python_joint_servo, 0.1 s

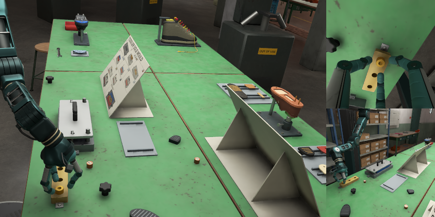R joints 96 38 52 36 -71 114, 82 -538 56, 0 0 -100, -81 59 0, 46, tips 0 -32 152, 27 16 153, -27 16 152. Torso joints 805. Base. Camera -257 -1307 746, 62 65 -44, 75 -65 11
arm.servo_j([1.681, 0.662, 0.906, 0.631, -1.241, 1.983])
arm.gripper.move(0.046)
arm.move_thumb(0.000, -0.032, 0.152)
arm.move_index(0.027, 0.016, 0.153)
arm.move_middle(-0.027, 0.016, 0.152)
torso.move(0.805)
base.move(0.000, 0.000, 0.000)

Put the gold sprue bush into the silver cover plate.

arm.servo_j([1.681, 0.671, 0.841, 0.644, -1.196, 1.946])
arm.move_index(0.027, 0.015, 0.153)
arm.move_middle(-0.028, 0.016, 0.152)
